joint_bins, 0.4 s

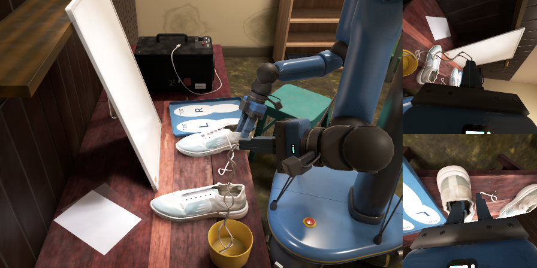R joints -39 -7 99 9 -67 3, 378 66 72, 24 38 -89, -58 79 18, 29. L joints 86 9 117 80 -112 -168, 303 531 388, 90 -26 -36, 22 -43 87, 0. Torso joints 497. Base. Camera 239 1090 825, 22 -77 -60, -96 -28 1

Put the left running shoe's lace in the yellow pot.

127 132 116 128 137 128 78 112 111 151 63 128 126 0 128 128 128 128
